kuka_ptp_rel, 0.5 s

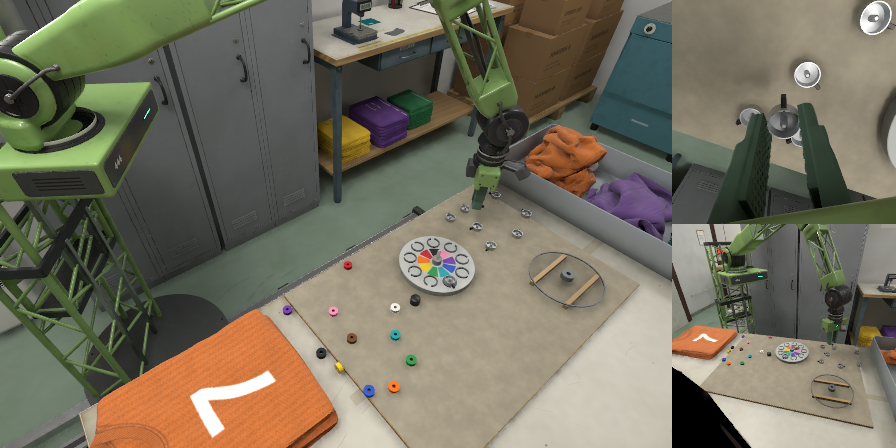R joints 0 65 84 0 31 17, 983 4 67, 1 0 -100, -29 -96 0, 23. Torso joints 849. Base. Camera 580 -760 741, 4 73 -68, 100 -6 -1

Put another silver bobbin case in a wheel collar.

PTP_REL {A1 7.75, A2 -2.08, A3 7.17, A4 -0.32, A5 -5.10, A6 -4.26}
GRIP(18.6)
